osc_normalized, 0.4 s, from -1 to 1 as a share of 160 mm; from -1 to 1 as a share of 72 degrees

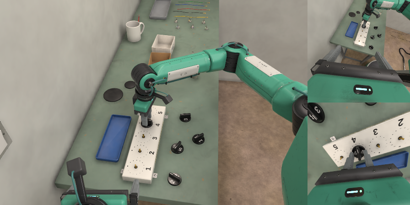R 574 -387 56, 1 0 -100, 17 99 0, 31. L 564 45 309, 11 -78 -62, -99 -15 2, 110. Camera 400 324 842, 14 -71 -69, -98 -17 -3

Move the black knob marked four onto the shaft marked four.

[-0.054, 0.017, 0.346, -0.026, -0.106, 0.000, -0.28, 0.002, 0.000, -0.001, 0.000, 0.000, 0.000, -1.00]
